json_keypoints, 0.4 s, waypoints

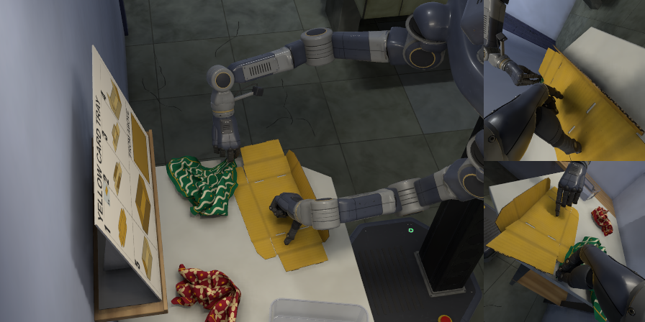R 593 -178 25, 0 -5 -100, -1 100 -5, 0, tips 15 44 125, 24 47 125, 6 51 127, -10 43 56, -22 42 51. L 492 62 13, 37 0 -93, -4 100 -1, 68, tips 15 11 122, 15 -100 125, 6 -44 75, -10 -40 67, -22 -39 60. Base. Camera 765 977 1484, -11 -61 -79, -99 16 1
{"right": {"points": [593.8, -171.4, 144.5, 593.4, -187.6, 25.2, 593.3, -167.6, 24.1], "thumb": [14.7, 44.1, 125.0], "index": [24.4, 47.0, 124.6], "middle": [6.3, 50.6, 126.8], "ring": [-10.1, 43.2, 55.9], "little": [-21.9, 41.9, 50.9]}, "left": {"points": [446.8, 61.7, 124.7, 490.1, 105.7, 12.8, 493.4, 17.9, 14.1], "thumb": [14.6, 11.3, 122.4], "index": [15.4, -99.7, 125.3], "middle": [5.9, -43.7, 74.7], "ring": [-9.8, -39.6, 66.7], "little": [-21.6, -38.6, 59.8]}, "base": [0.0, 0.0, 0.000]}

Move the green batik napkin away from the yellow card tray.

{"right": {"points": [604.8, -169.7, 159.5, 603.2, -185.3, 40.1, 604.2, -165.3, 39.1], "thumb": [19.6, 82.1, 104.1], "index": [18.5, 32.8, 116.4], "middle": [3.9, 30.0, 113.7], "ring": [-9.8, 43.6, 55.5], "little": [-21.5, 41.9, 50.8]}, "left": {"points": [447.3, 60.0, 101.7, 488.0, 99.6, -10.1, 488.7, 27.1, -12.0], "thumb": [18.5, 7.7, 122.9], "index": [30.4, -90.5, 127.9], "middle": [6.0, -43.3, 74.8], "ring": [-9.8, -39.7, 66.8], "little": [-21.3, -38.3, 60.4]}, "base": [-0.1, 0.0, 0.000]}
